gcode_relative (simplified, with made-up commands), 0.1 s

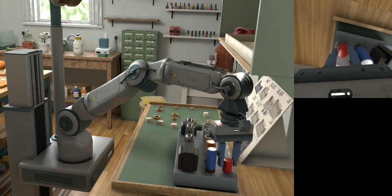R 649 -289 84, 1 0 -100, -94 -34 -1, 31. Base. Camera 545 -1118 496, -16 95 -28, 98 17 4

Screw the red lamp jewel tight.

G91 G1 X0.0 Y0.0 Z0.0 A0.0 B0.0 C9.1 S31.3
